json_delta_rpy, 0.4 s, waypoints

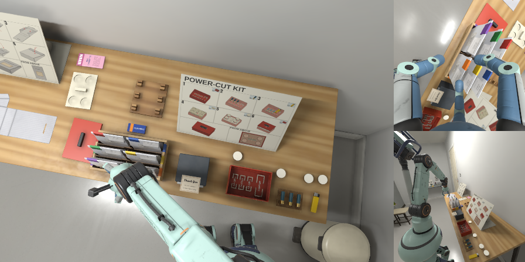R 338 373 288, 10 36 -93, 98 -22 2, 59, tips 0 -38 147, 33 19 146, -32 19 146. Base. Camera 272 140 1222, 21 -1 -98, -6 -100 0

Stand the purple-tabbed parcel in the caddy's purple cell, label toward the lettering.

{"arm": {"position": {"x": -13.6, "y": -13.5, "z": 7.2}, "rotation": {"roll": -0.5, "pitch": 0.5, "yaw": 0.0}, "thumb": {"thumb_x": 0.0, "thumb_y": -0.3, "thumb_z": -0.2}, "index": {"index_x": 0.2, "index_y": 0.0, "index_z": -0.1}, "middle": {"middle_x": 0.1, "middle_y": 0.2, "middle_z": -0.2}}, "base": {"forward": 0.1, "left": 0.1, "turn_left": 0.0}}
